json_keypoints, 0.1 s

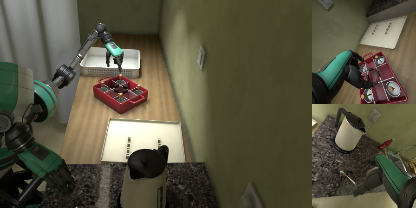R 500 -238 310, 0 0 -100, 100 0 0, 96, tips 15 -12 123, 21 106 124, 4 106 125, -13 107 122, -28 104 102. L 311 624 224, 2 -1 -100, -94 33 -2, 52, tips 14 -1 124, 15 -92 126, 6 -44 74, -10 -40 66, -21 -39 60. Base. Camera 880 -678 960, -19 80 -56, 96 28 8
{"right": {"points": [500.6, -237.8, 430.1, 442.1, -238.1, 310.4, 558.1, -238.2, 309.9], "thumb": [14.9, -12.0, 123.1], "index": [21.1, 105.7, 124.2], "middle": [3.9, 106.3, 125.3], "ring": [-12.5, 106.7, 121.6], "little": [-28.2, 104.4, 102.2]}, "left": {"points": [308.5, 624.7, 343.9, 276.8, 635.7, 223.3, 344.3, 611.7, 224.6], "thumb": [14.5, -1.1, 124.4], "index": [14.9, -91.7, 125.9], "middle": [6.3, -43.8, 74.1], "ring": [-9.6, -40.4, 66.3], "little": [-21.4, -38.9, 59.8]}, "base": [0.0, 0.0, 0.000]}

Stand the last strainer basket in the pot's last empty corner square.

{"right": {"points": [500.6, -238.0, 430.1, 442.1, -238.3, 310.3, 558.1, -238.4, 309.8]}, "left": {"points": [302.0, 631.2, 347.5, 269.6, 642.9, 227.2, 337.0, 618.9, 227.9], "thumb": [14.6, -1.2, 124.4], "index": [14.9, -91.9, 125.9], "middle": [6.3, -43.9, 73.5], "ring": [-9.7, -40.4, 66.0], "little": [-21.0, -39.3, 59.1]}, "base": [0.1, 0.0, 0.000]}
